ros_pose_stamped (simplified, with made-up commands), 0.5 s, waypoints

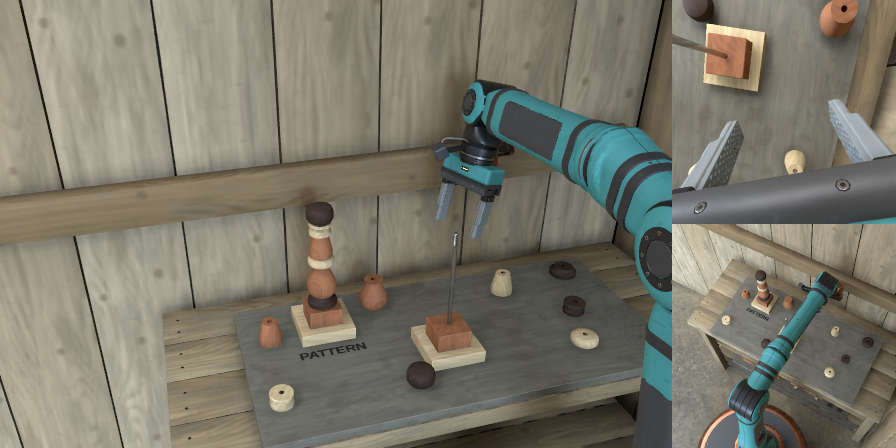R 609 250 998, -18 20 -96, 73 68 0, 80. Camera -521 342 1602, 87 11 -48, 11 -99 -2
pose: {position: {x: 0.6091, y: 0.2503, z: 0.9982}, orientation: {x: -0.394, y: -0.909, z: -0.055, w: 0.124}}
gripper: {position: 0.0800}

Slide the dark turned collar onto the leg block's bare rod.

pose: {position: {x: 0.6845, y: 0.1293, z: 0.9255}, orientation: {x: -0.628, y: -0.744, z: -0.150, w: 0.172}}
